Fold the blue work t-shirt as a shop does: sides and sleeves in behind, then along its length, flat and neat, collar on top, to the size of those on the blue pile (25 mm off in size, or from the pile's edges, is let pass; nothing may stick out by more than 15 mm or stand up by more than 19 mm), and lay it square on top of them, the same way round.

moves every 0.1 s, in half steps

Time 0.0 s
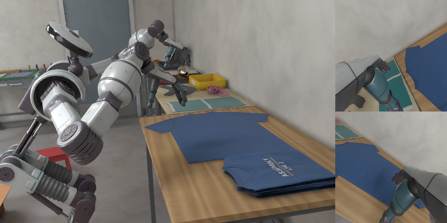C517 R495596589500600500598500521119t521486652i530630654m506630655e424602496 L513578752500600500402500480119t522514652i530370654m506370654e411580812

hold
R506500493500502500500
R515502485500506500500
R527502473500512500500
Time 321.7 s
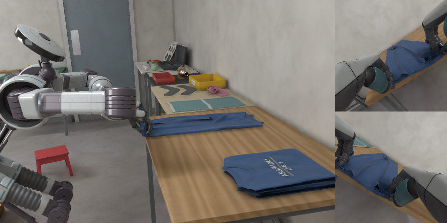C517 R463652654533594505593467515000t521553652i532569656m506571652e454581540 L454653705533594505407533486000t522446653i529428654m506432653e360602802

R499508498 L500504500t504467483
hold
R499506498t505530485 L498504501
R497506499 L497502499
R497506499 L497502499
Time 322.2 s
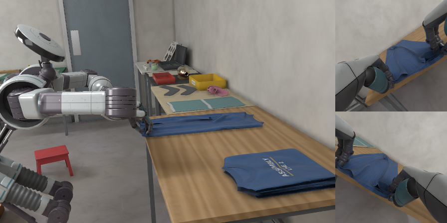C517 R463652654532594505593467515000t521553652i532569656m506571652e454581540 L454652705533594505407533485000t521445652i529429654m507432653e360602802

R497504499 L497502499
R497504499
R496504500 L500500500
hold
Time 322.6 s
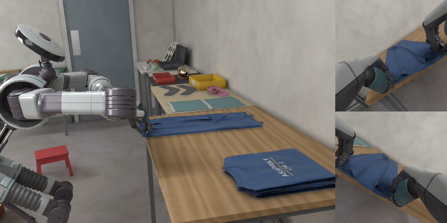C517 R462652654532594505593467515000t521553652i532569656m506571652e454581540 L454652705532594505407533485000t521445652i529429654m507432653e360602802

hold
R499502498
hold
R500504500
hold
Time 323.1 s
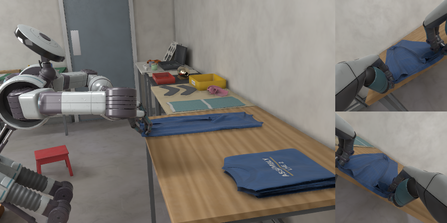C517 R462652654532595505593467515000t521553652i532569656m506571652e454581540 L454652705532594505407533485000t521445652i529429654m507432653e360602802

hold
R500498500 L500496500499498503500
R500492500499498503500e498488495 L501492502
R502486499500498504500e495480493 L503484501500500504500
R503480501500500504500 L504478500500500504500
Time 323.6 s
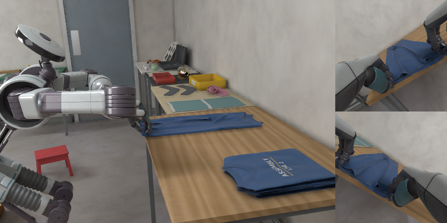C517 R462651654531595505594469516000t521553652i532569656m506571652e454579539 L454650705530595505406531485000t521444652i529429654m507432653e360601802

R506474499499500507500 L507472501499500507500
R509468500499500507500 L510472502499500507500
R512466501499500507500 L512468503499500507500
R514466502499500507500e492470492 L514466502499500507500
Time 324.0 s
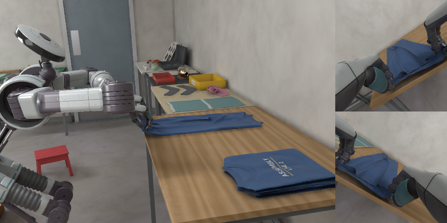C517 R464644654526596504595474516000t521553652i532569656m506570652e452575537 L455644705526597504405526484000t520444652i529429654m507432653e362597802

R516466502500500509500 L516464502499500507500
R516466502499500507500 L519466503499502507500
R519468503499502507500 L521470502499502507500
R521468504499502507500 L523468503501500506500
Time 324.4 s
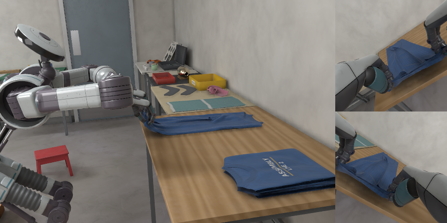C517 R467637654521598503597479515000t521553652i532569656m506570652e451569536 L459637706521598503403521485000t520443652i529429654m507432653e365593801

R523468503499500507500 L526468504501500506500
R525470502500500504500 L526470504500500504500
R528470503500500504500e493480494 L526472504498500505500
R526476504500500504500e495480498 L526474504500500504500e517486495
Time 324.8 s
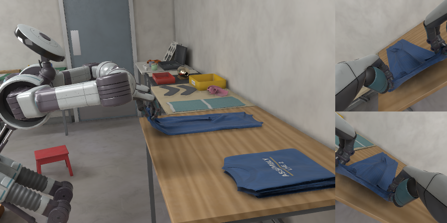C517 R472631655516599502597484515000t521553652i532569656m506570652e450566535 L464631706516599502403516485000t520443652i529429654m507432653e369590800

R523480503 L523480503e515482494
R519482503501500502500 L521482502499500503500
R513488501 L514490502
R511492500499500503500 L512492503
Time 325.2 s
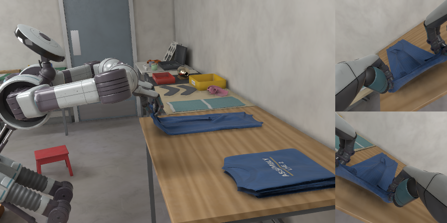C517 R477627656514599503598486515000t521553652i532569656m506570652e449563535 L469627707514599502402514485000t520443652i529429654m507432654e371587799

hold
R503498501500500500500 Lt506470485
hold
hold
L500500500
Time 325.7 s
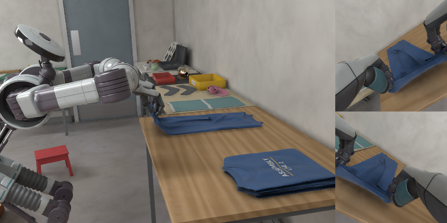C517 R477627656514599502598486515000t521553651i532569656m506570652e449563535 L469626707514599502402514485000t520443652i529429654m507432654e372587799

hold
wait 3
R504494500 L504494500501500502500
R509488500499500503500 L510488502
R516480502500500504500 L516480502500500504500
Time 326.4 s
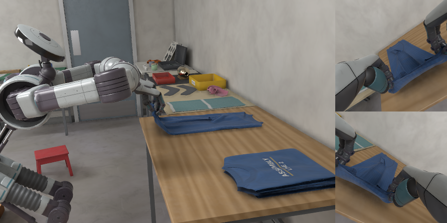C517 R479625656512599502598487515000t521553651i532569656m506570652e449563535 L471625707513599502402513485000t520443651i529429654m507432654e373586798

R521474502500500504500 L521474502498500505500
R526466504500500504500 L528466503498502505500
R530462504499500507500 L533460505499502507500
R537458503499502507500 L537458505500500509500i500521491
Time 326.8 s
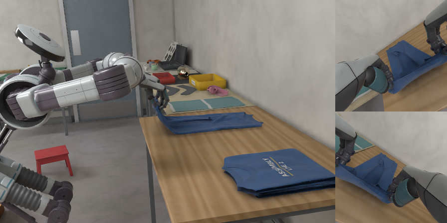C517 R484618656508600501599492515000t521553651i532569656m506570652e449560535 L477617708507600501401507486000t520443651i529429654m507432654e376583796

R539456505500502509500e498476510 L539456505499500507500
R542456506500500509500 L542456506499500507500
R542456506499500507500 L542456506501500506500
R542456506499500507500 L544458505501500506500
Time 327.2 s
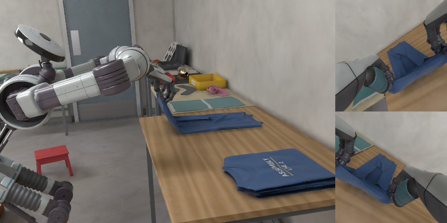C517 R493608658501600500599499514000t521553651i532569656m506570652e449556538 L485608709502600500401502486000t521443651i530429654m507432654e383579792

R544458505499500507500 L545460504499500507500e533476476
R546460506499500507500 L546460506499500507500e530474478
R546462506499500507500 L546460506499500507500e531472475
R544464505501500506500 L544464507501500506500e531480475
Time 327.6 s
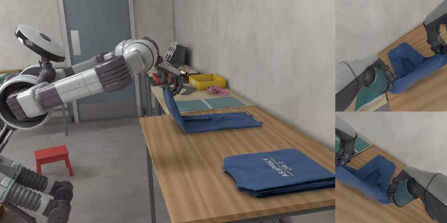C517 R502600659495600499599505514000t520553651i532569656m506570652e450554542 L495599710496600499401496486000t521443651i530429654m507432654e391573787

R539466505500500504500 L542468506500500504500e529484476
R535472504499502503500 L537474503500502504500
R530478504499502503500 L530478504500500504500
R523484503 L521484504
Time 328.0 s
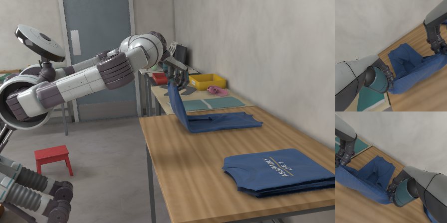C517 R509594660492600499599508514000t520553651i532569656m506570652e451552547 L502594711492600499401492486000t521443651i530429654m507432654e397570782

R516488502501500502500e500490511 L514488502500500500500
R508494499 L507494501
R502498499500500500500
L500500500500500500500
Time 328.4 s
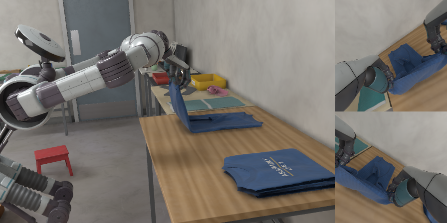C517 R511593660491600499599509514000t520553651i532569656m506570652e451551548 L503593711492600499401492486000t521443651i530429654m507432654e398570781

hold
hold
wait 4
B501500500
B507500500
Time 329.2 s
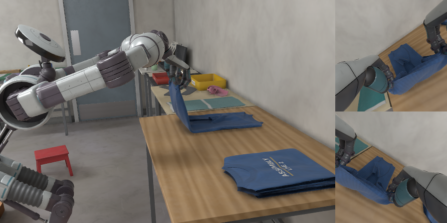C517 R511593660491600499599509514000t520553651i532569656m506570652e451551548 L504593711492600499401492486000t521443651i530429654m507432654e398570781

B519499500
B532498500
B543497500
B552496500
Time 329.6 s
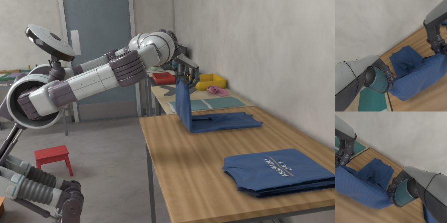C517 R525593662492600499599509514000t520553651i532569656m506570652e463551549 L518593713492600499401492486000t521443651i530429654m507432654e410570783

B559496501
B563496501
B565496500
B564496500
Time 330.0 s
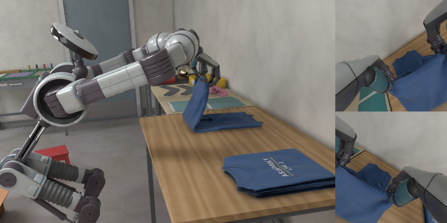C517 R553593666491600499599509514000t520553651i532569656m506570652e489551553 L545593717492600499401492486000t521443651i530429654m507432654e436570786

B560496500
B554497501
B547497500
L494494501500500500500 B537498500
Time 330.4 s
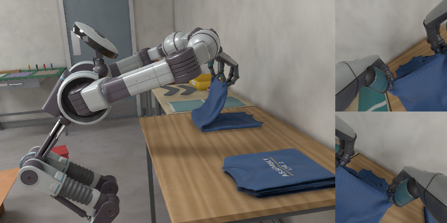C517 R576594669491600499599509514000t520553651i532569656m506570652e513551557 L568593721491600499401491486000t521443651i530429654m507432654e460570789

L496496500 B525498500
R495496498 B513499500
hold
hold
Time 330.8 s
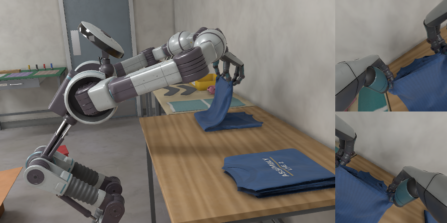C517 R580593670491600499599509514000t520553651i532569656m506570652e521551557 L573593721491600499401491486000t521443651i530429654m507432654e467570790

hold
hold
hold
hold
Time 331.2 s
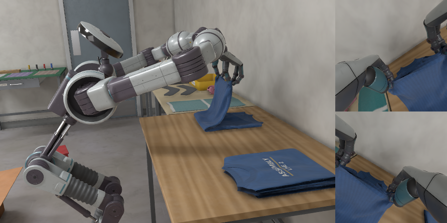C517 R580593670491600499599509514000t520553651i532569656m506570652e520551557 L573593721491600499401491486000t521443651i530429654m507432654e467570790

hold
hold
hold
hold
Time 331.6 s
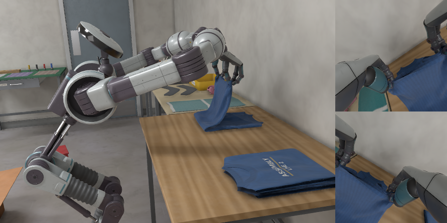C517 R580593670491600499599509514000t520553651i532569656m506570652e520551557 L572593721491600499401491486000t521443651i530429654m507432654e467570790

hold
hold
hold
R504504500 L504504500
R512510501 L512510501
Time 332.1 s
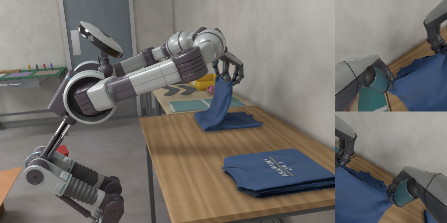C517 R581594670491600499599509514000t520553651i532569656m506570652e520551557 L573593721491600499401491486000t521443651i530429654m507432654e467570790

R519518503499498503500i497473488 L521518502499500503500
R525524502 L526524504
R531530501499500503500 L532530503499500503500
R534534502499502503500t506530485 L537534503500500504500
